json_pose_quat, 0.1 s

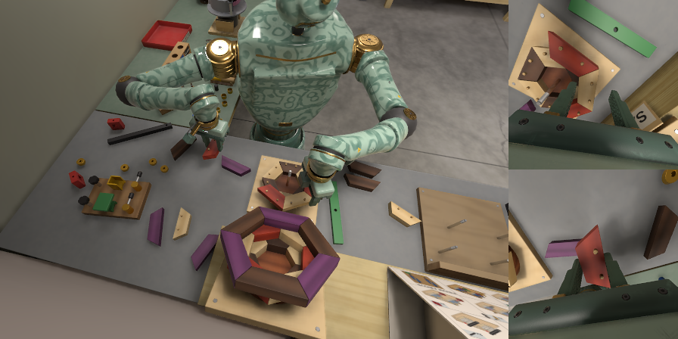R 359 -282 114, 0 0 -100, -38 -93 0, 36. L 560 11 139, 0 -1 -100, 99 14 0, 55. Base. Camera 852 -160 790, -50 2 -87, 4 100 -1
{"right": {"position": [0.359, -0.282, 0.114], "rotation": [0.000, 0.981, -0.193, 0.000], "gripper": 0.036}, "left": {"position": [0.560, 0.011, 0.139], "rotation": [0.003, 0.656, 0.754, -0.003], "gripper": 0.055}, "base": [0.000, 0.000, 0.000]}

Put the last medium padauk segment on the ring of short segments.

{"right": {"position": [0.369, -0.241, 0.127], "rotation": [0.000, 0.962, -0.275, 0.000], "gripper": 0.000}, "left": {"position": [0.568, 0.069, 0.152], "rotation": [0.002, 0.717, 0.697, -0.003]}}
